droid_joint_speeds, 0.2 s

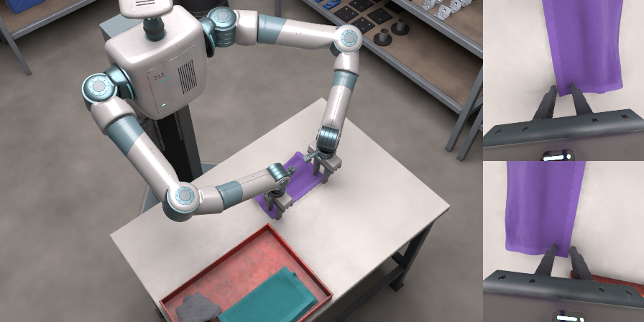R joints 72 3 -102 83 -104 76 -9, 536 86 14, -5 -1 -100, 100 4 -5, 36. L joints 81 51 -116 104 78 -62 -31, 528 324 14, -5 0 -100, -100 -3 5, 37. Torso joints 791. Base. Camera 1255 -505 1690, -48 31 -82, 61 79 -6

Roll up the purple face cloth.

[0.00, -0.01, 0.00, -0.02, 0.01, 0.00, -0.01, 0.72, 0.00, 0.00, 0.00, -0.01, 0.01, 0.00, -0.01, 0.71, -0.001, 0.000, 0.000, 0.00]
